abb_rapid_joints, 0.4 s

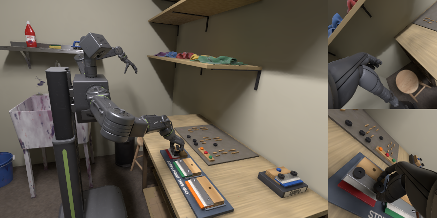R joints 100 88 -119 127 43 -54 67, 437 -357 56, 0 0 -100, 99 -17 0, 15, tips 5 20 105, 21 57 106, 6 37 59, -8 34 53, -18 33 47. L joints 38 119 -15 109 115 -69 10, 378 448 372, 0 0 -100, -100 0 0, 81, tips 13 10 103, 18 -89 104, 3 -90 105, -11 -90 102, -24 -88 86. Torso joints 666. Base. Camera 27 -1065 559, 39 87 -31, 92 -39 6
T_ROB_R: MoveAbsJ [99.5,87.6,-119.4,127.1,42.8,-54.0,66.9], vmax, fine, tool0;
T_ROB_R: g_MoveTo 15.0;
T_ROB_R: Set_thumb [5.1,19.5,104.6];
T_ROB_R: Set_index [20.8,57.2,106.1];
T_ROB_R: Set_middle [5.7,37.0,58.7];
T_ROB_R: Set_ring [-7.8,33.9,53.0];
T_ROB_R: Set_little [-18.1,33.3,47.2];
T_ROB_L: MoveAbsJ [38.3,119.0,-15.2,108.7,114.8,-69.5,9.9], vmax, fine, tool0;
T_ROB_L: g_MoveTo 80.6;
T_ROB_L: Set_thumb [12.6,10.4,103.3];
T_ROB_L: Set_index [17.7,-89.1,104.2];
T_ROB_L: Set_middle [3.4,-89.6,105.2];
T_ROB_L: Set_ring [-10.5,-90.1,102.1];
T_ROB_L: Set_little [-23.6,-87.9,85.7];
Set_torso [666.4];
Set_base [0.0,0.0,0.0];

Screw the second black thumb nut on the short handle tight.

T_ROB_R: g_MoveTo 0.0;
T_ROB_R: Set_thumb [8.3,37.4,103.7];
T_ROB_R: Set_index [20.1,38.9,102.7];
T_ROB_R: Set_ring [-7.8,33.9,53.2];
T_ROB_R: Set_little [-17.9,33.3,47.2];
